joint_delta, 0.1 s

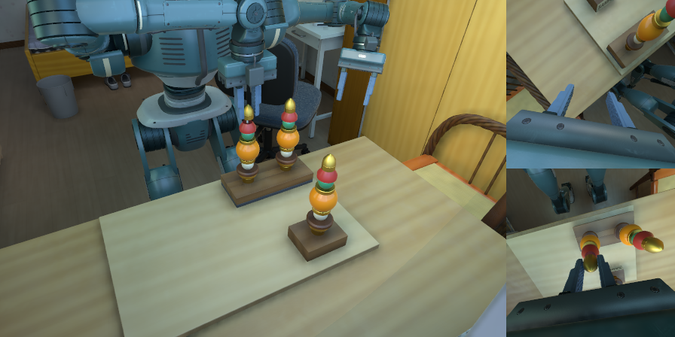R joints 113 11 -94 105 -68 84 -87, 339 33 1026, 1 0 -100, 1 100 0, 25. L joints 118 110 -107 133 -80 80 -26, 306 357 969, 27 -32 -91, -77 -64 0, 60. Torso joints 362. Base. Camera 958 -255 1404, -71 34 -62, 44 90 0

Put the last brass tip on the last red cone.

R496500498506496496506488
